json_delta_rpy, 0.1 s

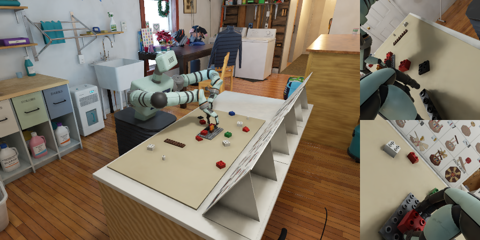R 605 -50 838, -2 0 -100, 100 -5 -2, 25, tips 14 20 104, 20 58 105, 5 58 105. L 477 162 840, 0 0 -100, -13 99 0, 51, tips 13 3 104, 13 -83 105, 5 -37 62. Base. Camera 1170 -1211 1459, -52 75 -41, 83 56 -2

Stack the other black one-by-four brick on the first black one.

{"right": {"position": {"x": 0.2, "y": -0.6, "z": -1.2}, "grip": 0.13}, "left": {"position": {"x": -0.2, "y": -0.3, "z": -1.8}, "grip": 0.54, "thumb": {"thumb_x": 0.1, "thumb_y": -3.1, "thumb_z": 0.2}, "index": {"index_x": 0.0, "index_y": 3.2, "index_z": 0.3}}}
